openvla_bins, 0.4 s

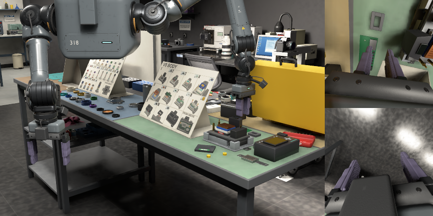R -344 158 1131, 2 97 26, -99 -2 15, 94. L 339 18 1555, 2 97 26, -79 17 -59, 31. Base. Camera 1393, -2 -97 -26

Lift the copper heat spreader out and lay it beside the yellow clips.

128 128 128 128 128 128 255 100 118 64 127 128 127 150 128 128 128
